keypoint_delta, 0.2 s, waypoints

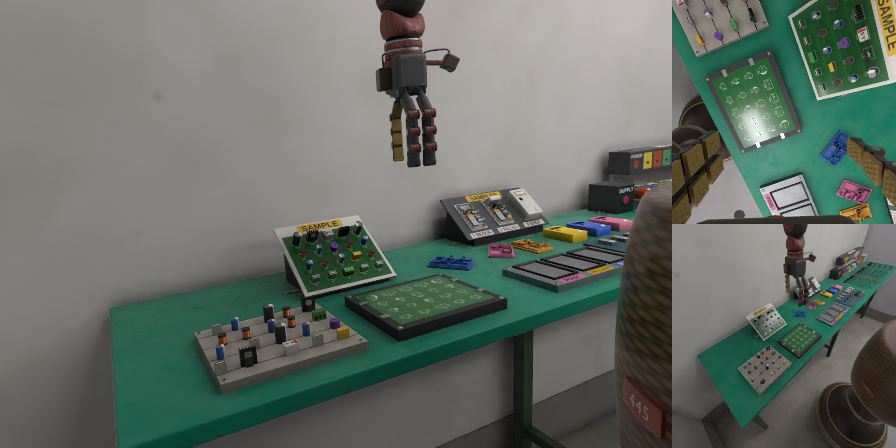R 124 71 830, 1 100 0, -13 0 99, 132. Base. Camera 1111, -1 20 98, 100 7 0

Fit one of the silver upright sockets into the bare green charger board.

R462515467510499502486500497 B500500500
